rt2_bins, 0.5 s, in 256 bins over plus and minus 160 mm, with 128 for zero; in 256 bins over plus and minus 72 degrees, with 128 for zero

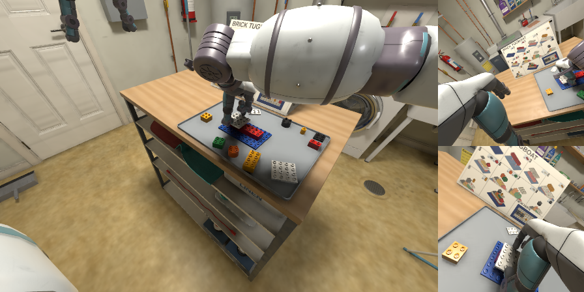R 699 208 43, 0 -2 -100, 96 -27 0, 29, tips 24 24 135, 24 92 136, 9 56 79. L 536 496 299, 0 0 -100, -100 0 0, 119, tips 21 14 152, 30 -130 154, 6 -130 154. Camera 253 39 363, 64 35 -69, 48 -88 0

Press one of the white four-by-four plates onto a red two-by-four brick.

0 129 127 123 128 128 128 225 128 128 128 128 128 128 128 128 128 128 128 128 128 128 128 0 128 128 128 128 128 128 128 128 128
